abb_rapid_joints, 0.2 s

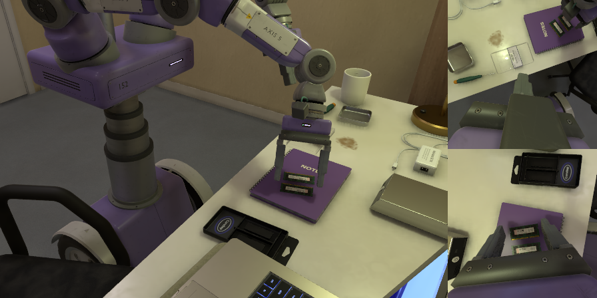R joints -15 84 -12 41 -42 63 -76, 646 -122 49, 17 -47 -87, -94 -35 0, 75. L joints -5 33 -6 120 -30 1 -4, 499 124 144, 44 -24 -86, -48 -88 0, 0. Torso joints 199. Camera 853 -722 512, -46 71 -54, 83 55 1
T_ROB_R: MoveAbsJ [-15.5,84.3,-12.5,41.1,-42.0,63.1,-75.7], vmax, fine, tool0;
T_ROB_R: g_MoveTo 74.7;
T_ROB_L: MoveAbsJ [-4.7,33.0,-6.4,120.3,-30.0,0.7,-3.6], vmax, fine, tool0;
T_ROB_L: g_MoveTo 0.0;
Set_torso [198.6];

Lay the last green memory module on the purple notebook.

T_ROB_R: MoveAbsJ [-17.8,78.9,-12.6,47.4,-42.0,63.4,-74.4], vmax, fine, tool0;
T_ROB_R: g_MoveTo 93.8;
T_ROB_L: MoveAbsJ [-4.6,33.0,-6.4,120.3,-30.0,0.7,-3.6], vmax, fine, tool0;
T_ROB_L: g_MoveTo 0.3;
